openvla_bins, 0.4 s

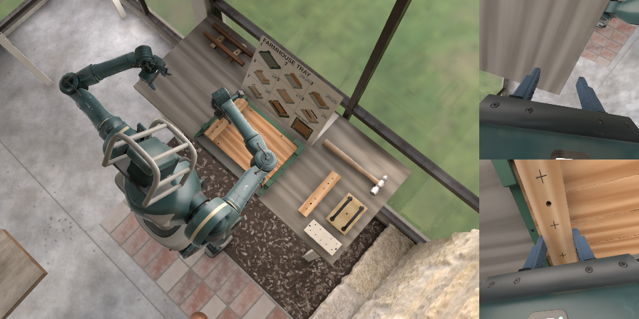R -58 -180 1793, 6 29 96, 74 63 -24, 44. L -345 -334 1758, 6 27 96, -56 81 -19, 64. Base. Camera 1744, -6 -28 -96

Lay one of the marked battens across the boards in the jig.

120 120 131 129 129 129 79 128 128 128 128 128 128 149 128 128 128
